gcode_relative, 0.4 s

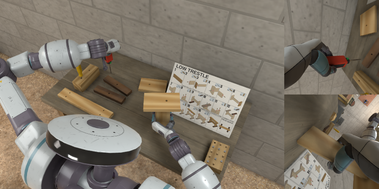R 635 44 127, 95 30 -1, -30 95 -2, 24, tips 21 28 150, 29 80 151, 7 66 151. L 732 465 318, 26 67 -70, -93 35 0, 35, tips 22 -30 153, 29 -85 154, 6 -85 154. Base. Camera -73 -300 1222, 53 36 -77, 51 -86 -4

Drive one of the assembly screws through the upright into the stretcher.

T1 G91 G1 X0.0 Y0.0 Z0.0 A0.0 B0.0 C0.0 S9.7
T2 G91 G1 X-2.2 Y-93.2 Z16.2 A0.2 B0.1 C-9.4 S20.3
